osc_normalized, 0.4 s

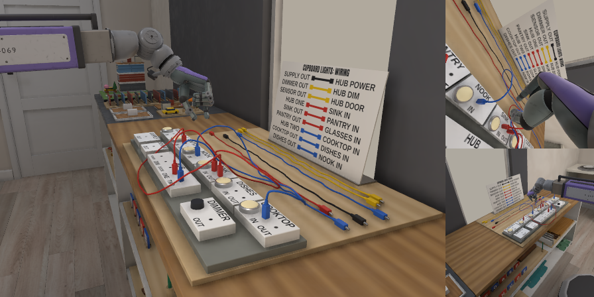R 676 -135 1012, -7 -45 -89, 99 -16 0, 6, tips 15 30 122, 15 65 123, 6 36 87, -8 32 79, -18 33 70. Base. Camera 225 -963 1212, 51 81 -30, 84 -54 -1

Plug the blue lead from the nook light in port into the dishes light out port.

[0.115, -0.687, 0.092, -0.205, 0.032, 0.008, 0.87, 0.000, 0.000, 0.000, 0.000, 0.000, 0.000, 0.000, 0.000, 0.000, 0.000, 0.000, 0.000, 0.000, 0.000, 0.000, 0.000, 0.000, 0.000]
